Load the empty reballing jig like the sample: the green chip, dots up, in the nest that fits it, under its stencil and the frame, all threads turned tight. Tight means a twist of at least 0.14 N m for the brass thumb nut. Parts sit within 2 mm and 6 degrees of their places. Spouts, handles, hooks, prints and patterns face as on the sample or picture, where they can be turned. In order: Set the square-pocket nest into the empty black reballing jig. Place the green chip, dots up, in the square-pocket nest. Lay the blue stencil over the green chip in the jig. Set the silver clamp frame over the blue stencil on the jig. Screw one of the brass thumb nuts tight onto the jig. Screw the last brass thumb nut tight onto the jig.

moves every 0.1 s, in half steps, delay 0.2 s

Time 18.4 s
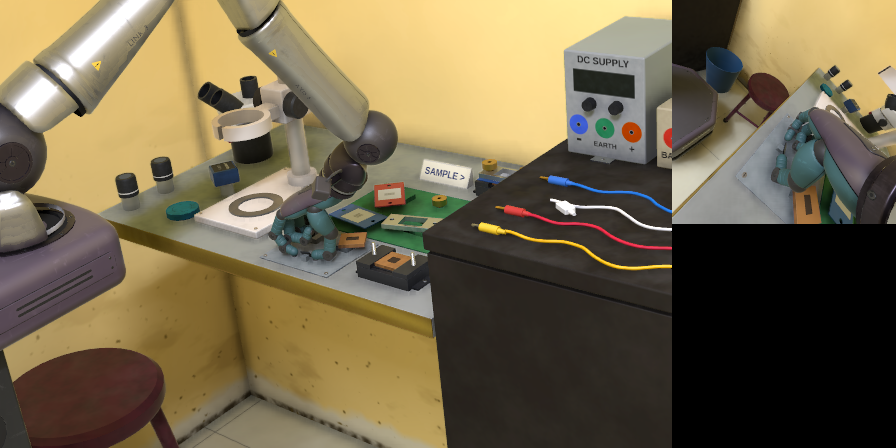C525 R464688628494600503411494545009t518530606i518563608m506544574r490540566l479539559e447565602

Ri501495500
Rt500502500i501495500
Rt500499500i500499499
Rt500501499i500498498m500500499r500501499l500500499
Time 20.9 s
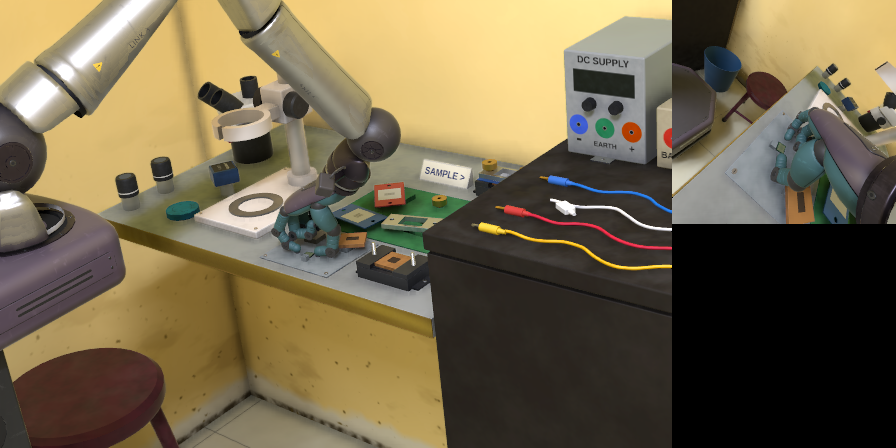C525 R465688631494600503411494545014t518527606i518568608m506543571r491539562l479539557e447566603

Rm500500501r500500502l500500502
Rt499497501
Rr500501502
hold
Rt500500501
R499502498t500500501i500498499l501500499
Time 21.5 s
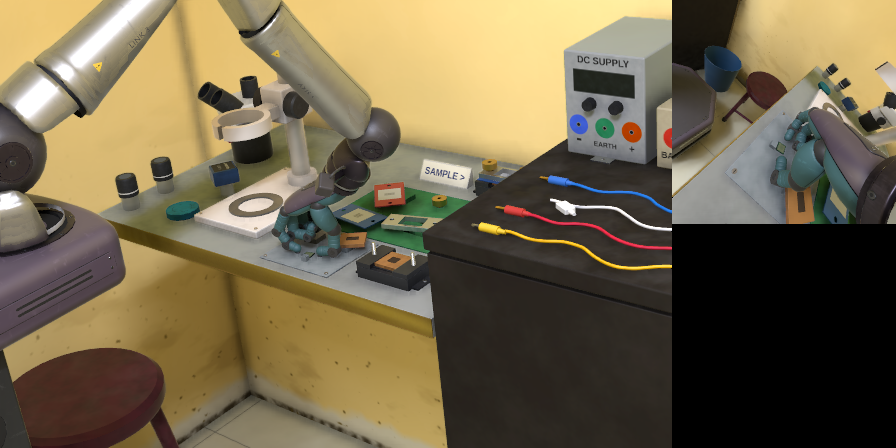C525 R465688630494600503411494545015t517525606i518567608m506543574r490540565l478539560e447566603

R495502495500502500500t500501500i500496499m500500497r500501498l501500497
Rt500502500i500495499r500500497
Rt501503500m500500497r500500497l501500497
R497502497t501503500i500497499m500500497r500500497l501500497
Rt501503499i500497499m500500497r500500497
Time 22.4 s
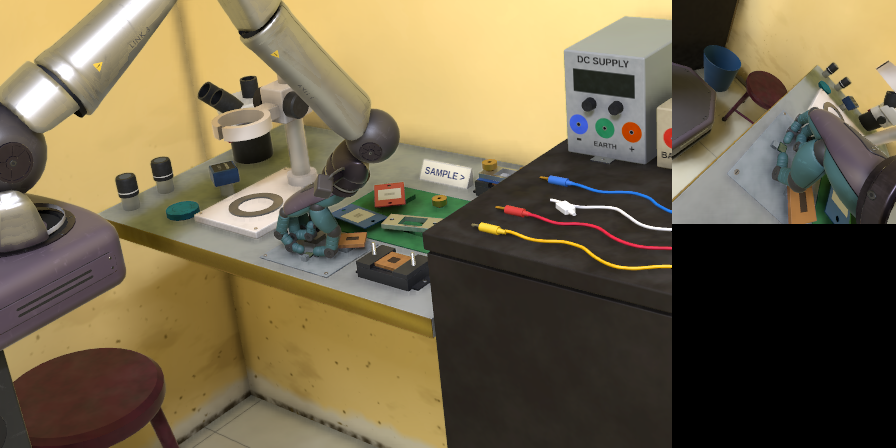C525 R465688630495600503412494546006t517531605i518559606m506543567r490540559l479539554e447566603

Rt500502500i500497500m500501498r499501499l500501499
Rt500502500
Rt500503500r500501499
Rr500501499
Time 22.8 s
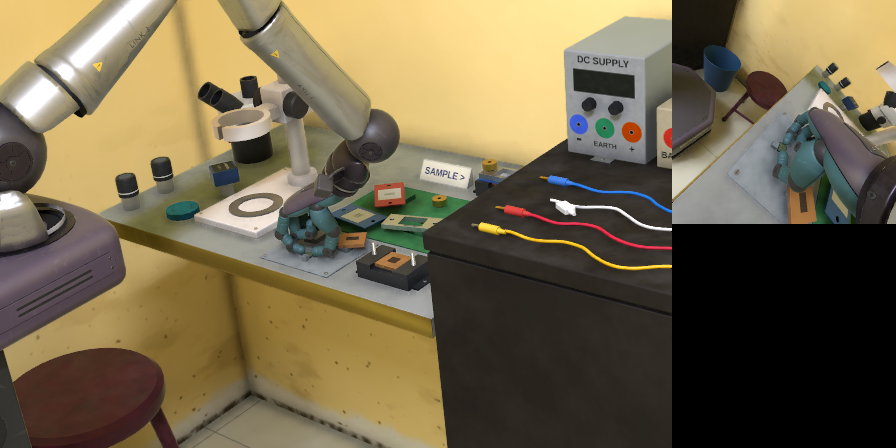C525 R465688630494600503412494546004t517532606i518558607m506544564r490541558l478541552e447566603

Ri501497499
Rt501503499i501496499
hold
Rt501503499i500498500
R498496500
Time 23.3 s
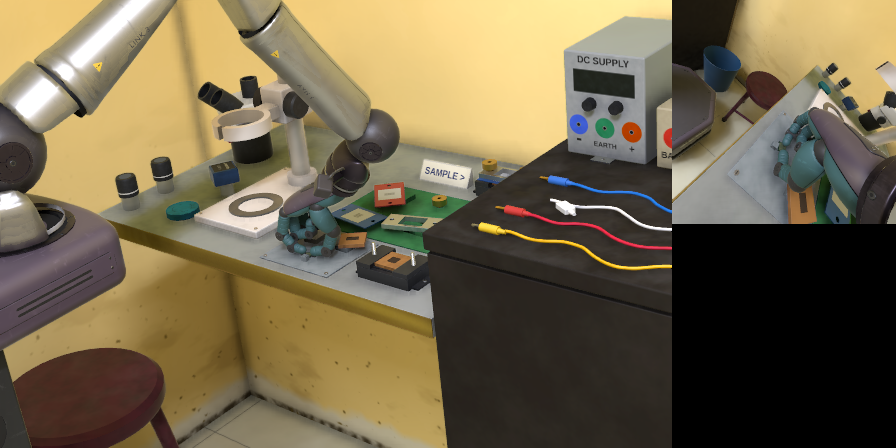C525 R465688630494600503412494546000t518535605i519555606m506544564r490542557l478541552e447566603

R498490500i500499501
R498476500t500502500i500499501
R499460498i500498500
R503448495500506498500t500502500
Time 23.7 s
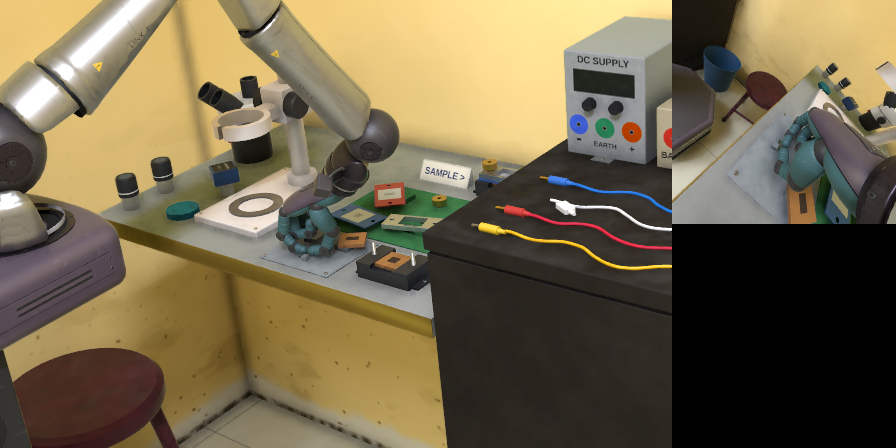C525 R465688630494600503411494546000t518537605i519553606m506544564r490542557l478541552e447565602

R511444490500518498500t499503501i500498501m500499510r500498509l500498507e481458483
R520450484500530500500t499503502e487462476
R526464479500540500500t500503501i500499501e494470474
R521480482500534500500t500504500
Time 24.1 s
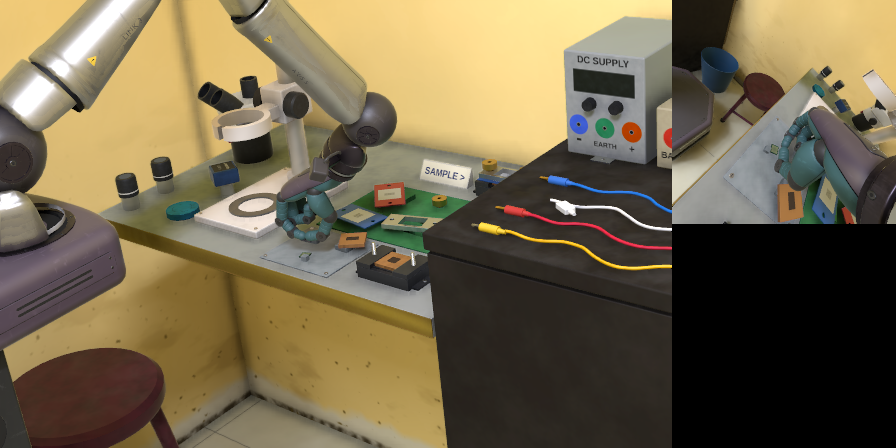C525 R466679629495600503415494553000t517539606i519552608m507543571r490540564l478539558e444559600

R513492489t500502498i500497498m500501500r500500499l501500500
Rm500500497r500500497l501501498
Ri501496498
Rm500500497r500500497l500500497
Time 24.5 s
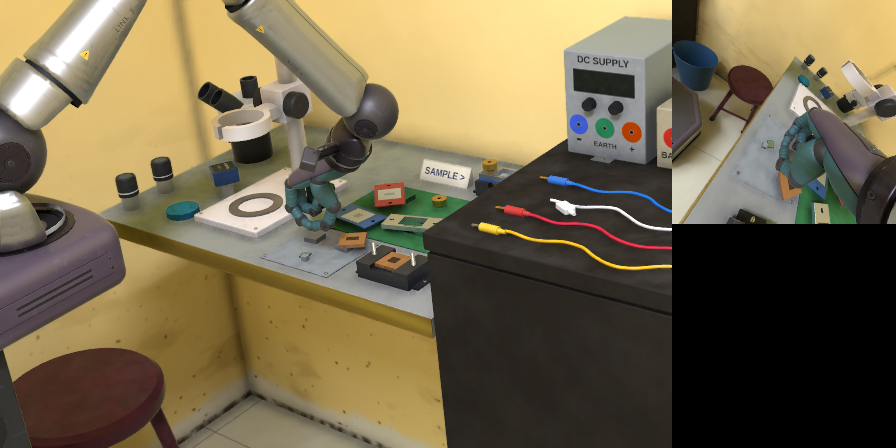C525 R469676627496600504424494565000t517540606i519552608m507544573r490540565l479539559e444556597

R496504501500496500500t500501499i500499499l500500499
R491512504500486500500t500496500i499506500m500500501r500500501l500500501
R484522506500474500500t500490500i498513500m500500502r500500502l500500502
R479532511500464500500t500489501i498515500m500499503
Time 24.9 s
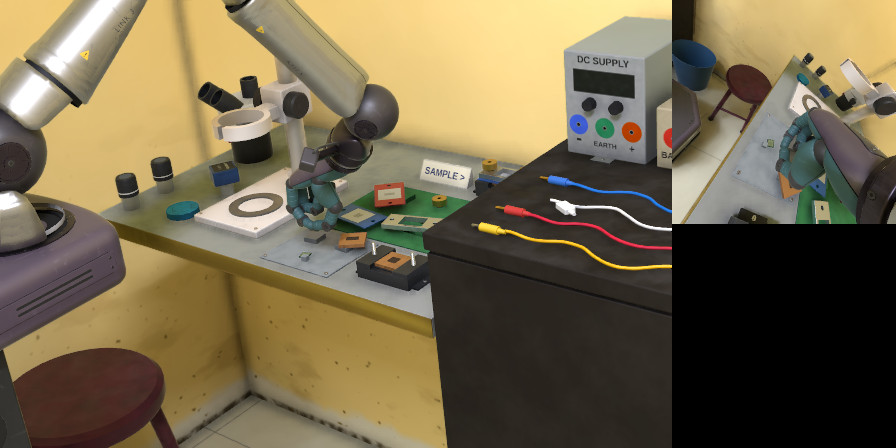C525 R469677627496600504424494564000t517539606i519551607m507544570r490540562l479539556e444557597

R479536511500462500500t500490502m499500502r500500502l500500502
R479534511500464500500t500495500m499500502r500500502
R486524507500474500500t500498500
R489514503
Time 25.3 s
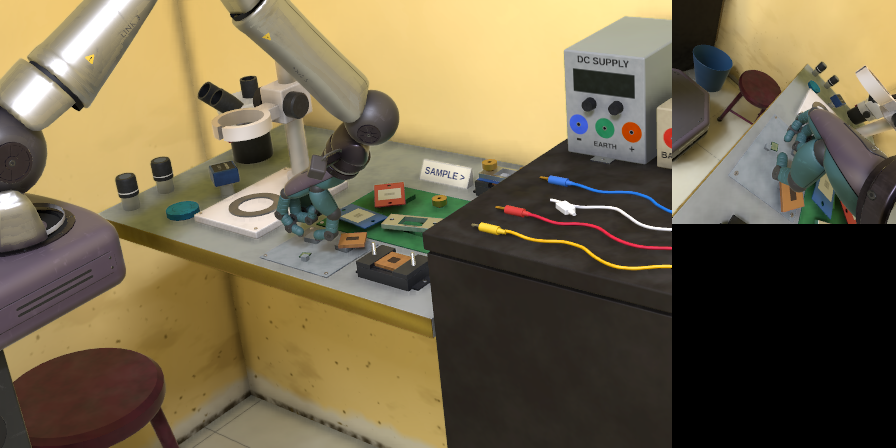C525 R465683629495600503412494546013t517527607i517567607m506543573r490540565l478539559e445562601

R496504501500492500500
hold
R498500500
hold
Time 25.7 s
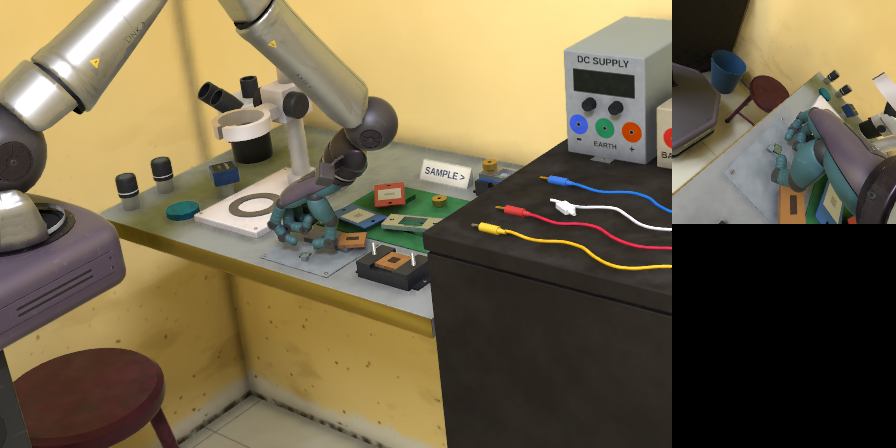C525 R464685630495600502409494540013t517527607i517567607m506543574r490540566l478539559e446564603

hold
hold
R496506499502496500500
R494514501502492500500
R494522501
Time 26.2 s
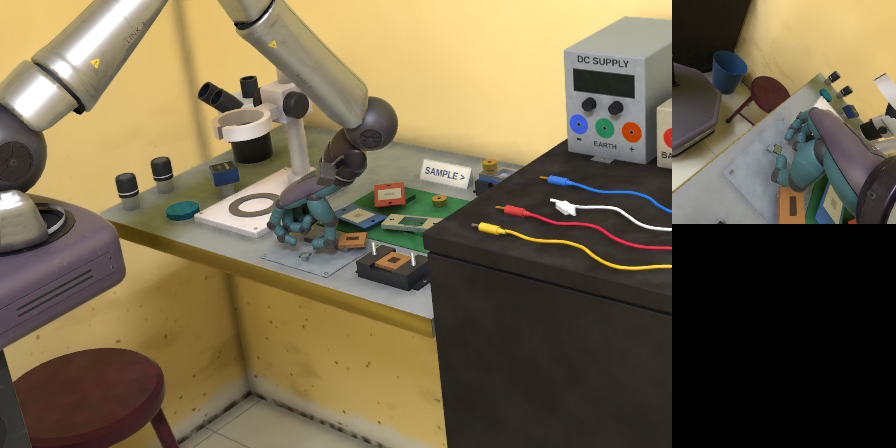C525 R464685630494600502408494539013t517527607i517567607m506543574r490540566l478539559e446564603

R496522499
R498516500500498500500
hold
hold
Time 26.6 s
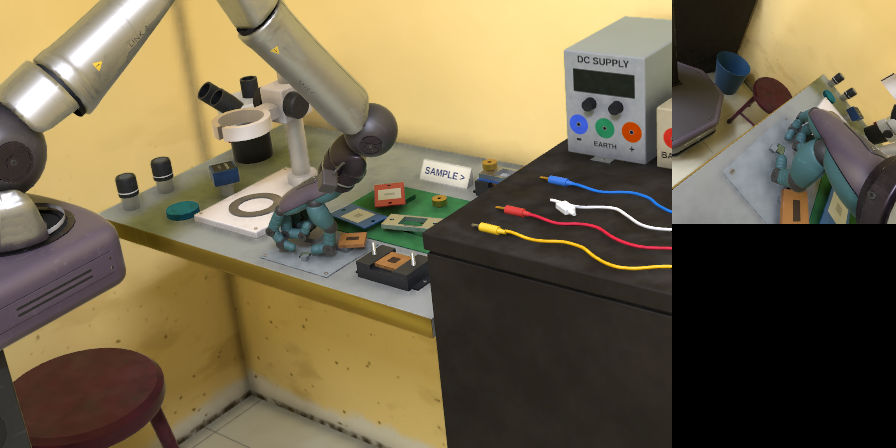C525 R463688630494600503407494536013t517527606i517567607m506543574r490540566l478539560e447567604

hold
hold
R498506500
hold
Rt500498502
hold
hold
Rt500504501i500495500
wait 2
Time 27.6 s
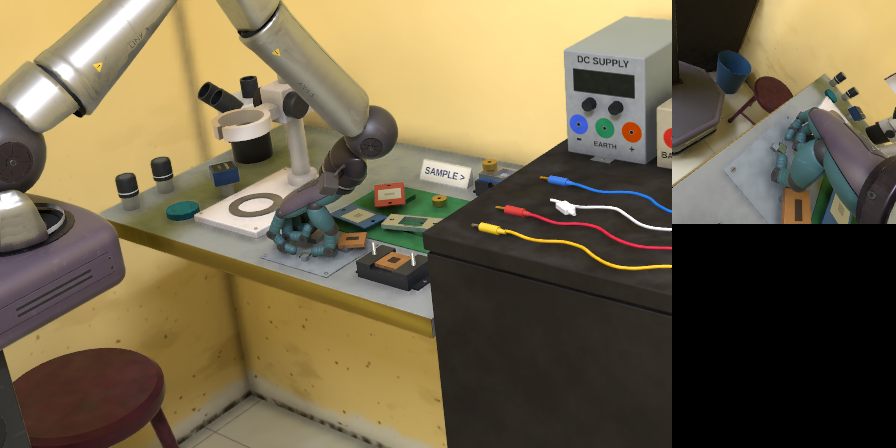C525 R464688630495600502407494536012t517528605i517567608m506543574r490540566l478539560e447567604

Ri501495500
Ri501495500
Rt500499501i501495500
Rt500498501i500495500
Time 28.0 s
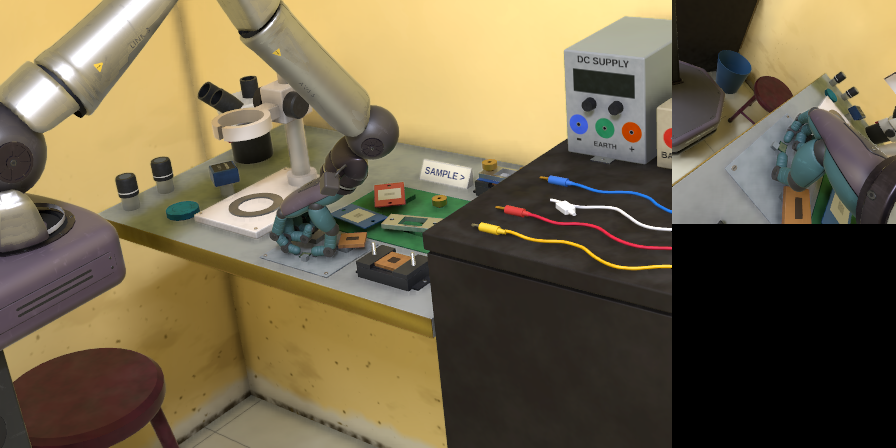C525 R464688630495600502407494536007t517530605i518560608m506543574r490540566l478539560e447567604

Ri500495500
Ri500495500
Ri501495500
Ri501495500
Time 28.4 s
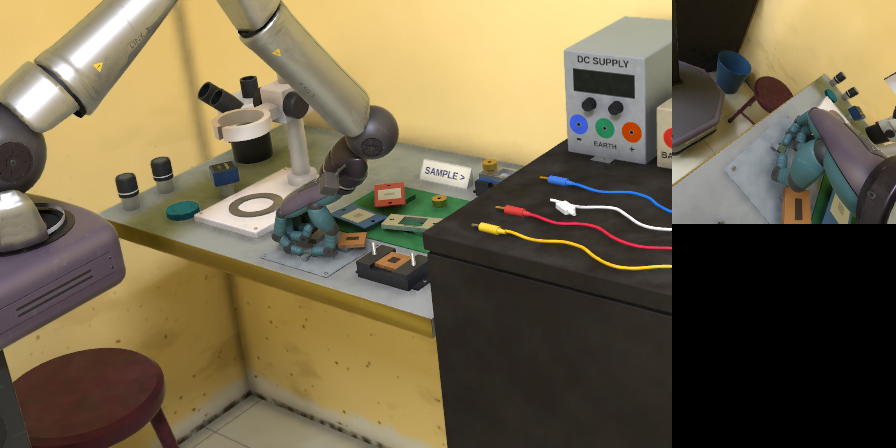C525 R464688630495600502407494536006t518528605i519556608m506543574r490540566l478539560e447567604

Rt500502500i500499499
Rt500504499i500497498m500500497r500500497l501500498
hold
R494506499t500504499r500500497l501500497
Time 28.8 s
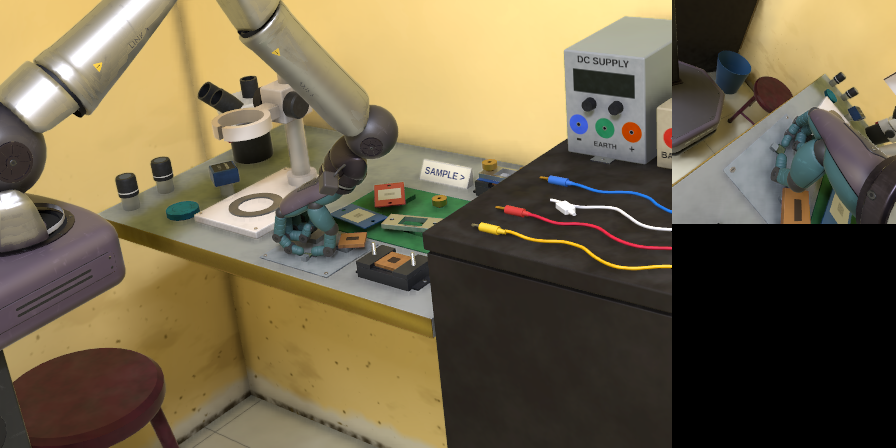C525 R464688630495600502407494536005t518529606i519556608m506543573r490540565l479539559e447567604

Rt500503499i501495498m500500497r500500497
Rm500500497r500500497l500500498
Rm500500497r500500497l500500498
Rm500500497r500500497l500500498
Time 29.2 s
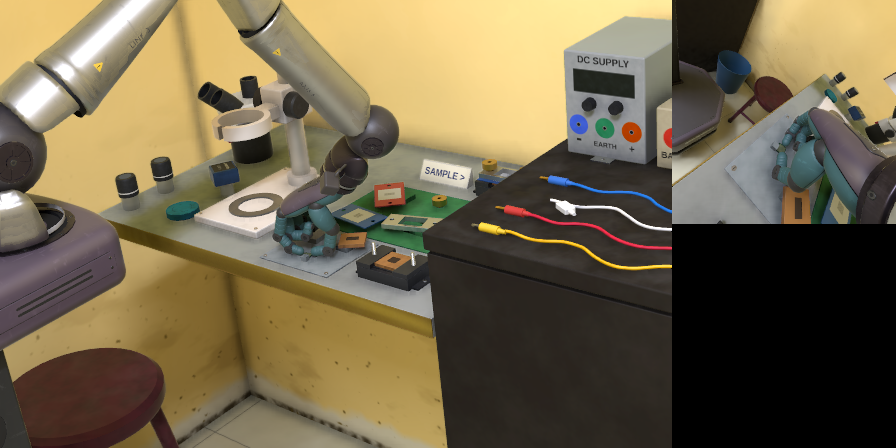C525 R464688630495600503407494536005t518530606i519556608m506543569r490540562l479540556e447567604

hold
Rm500500497r500501498l500501498
R496504499
R498502500
R500498502m500501499r499501499l500501499e498506508
R500496502
R500490502
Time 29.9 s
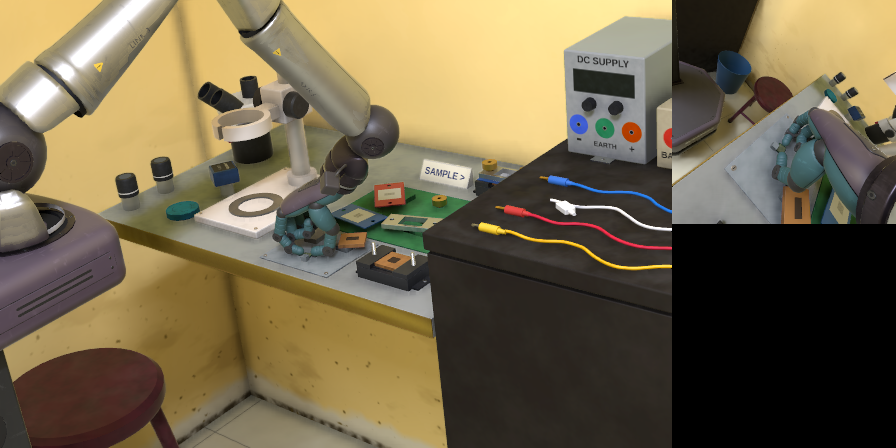C525 R464688630494600502407494536005t518530606i519556609m506544565r490541558l478541553e447567604

R500484498
R500478498
R499476498
R499476498
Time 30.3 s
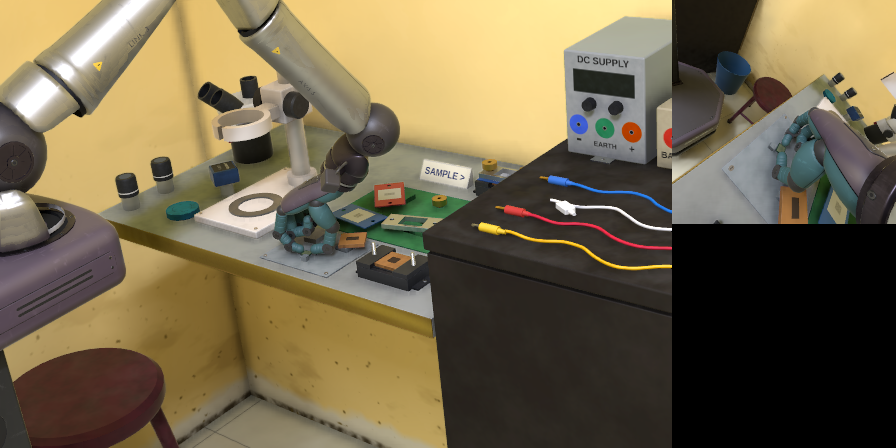C525 R464687631494600503407494536005t518531607i519556609m506544564r490541557l478541552e446566604

R499478498
R500484498
R500490500
hold
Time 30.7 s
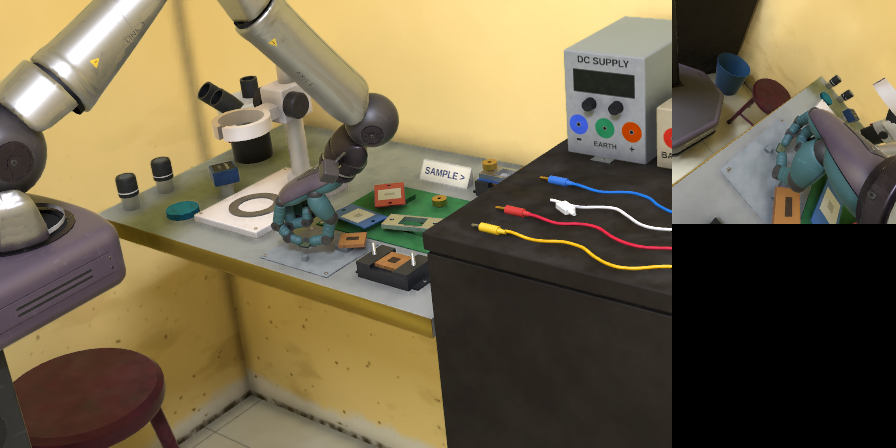C525 R464683630494600503407494536005t518531607i519556609m506544564r490541557l478541552e445563603

hold
hold
hold
hold
R500482498500502500500
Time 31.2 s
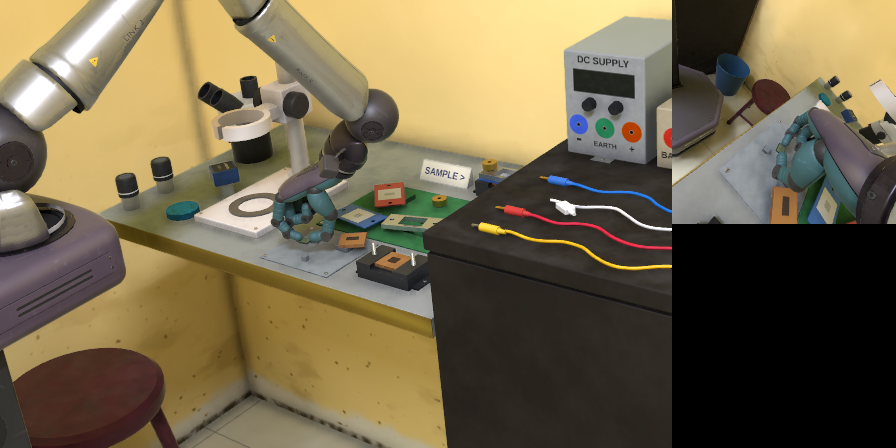C525 R464682630494600503407494536005t518531607i519556609m506544564r490541557l478541552e445563603

R503468495500506500500
R511462488500518500500
R519470482500532500500
R528480478500544500500
R530488476500548500500e506484475
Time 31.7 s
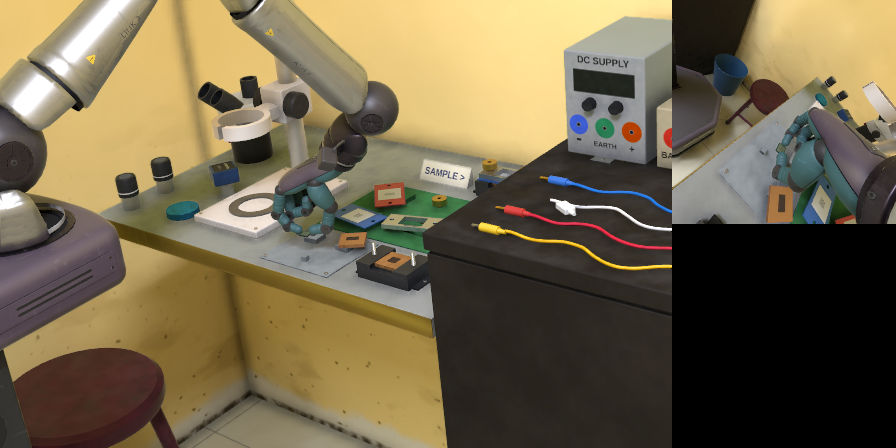C525 R465678630494600503409494541005t518531607i519556609m506544564r490541557l478541552e444559600

R531494475500550500500e506486475
R533496475500550500500e506488477
R531498475500552500500
R533496475500552500500
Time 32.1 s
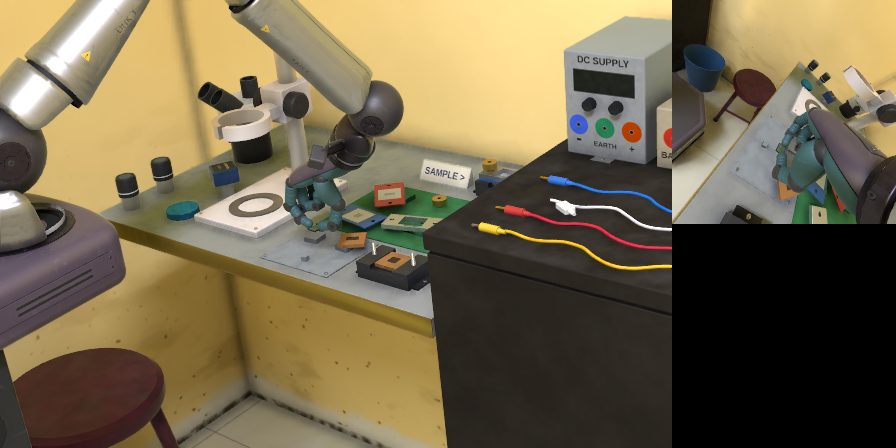C525 R471676625495600504426494567005t518531607i519556609m506544564r490541557l478541552e445556596

R531496475500550500500
R531496475500550500500
R531496475498550500500
R530496476498550500500
